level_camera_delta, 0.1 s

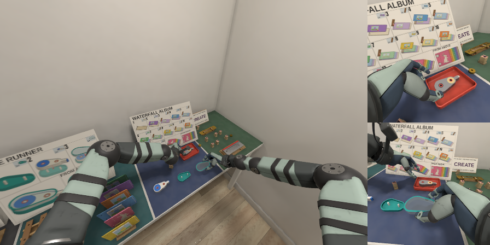R 121 627 396, -69 71 -17, -23 0 97, 25, tips 13 10 105, 12 57 106, 5 37 53, -8 36 47. L -13 631 503, 51 79 34, 51 5 -86, 36, tips 13 -6 104, 12 -73 105, 5 -37 62, -8 -34 55. Base. Camera 706, 0 63 78, 100 0 0

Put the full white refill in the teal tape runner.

R500500500500500500485t500514498i502487497m500500500r500500500 L469492461498501505501t500501500i500499500m500500500r500500500 B500500500
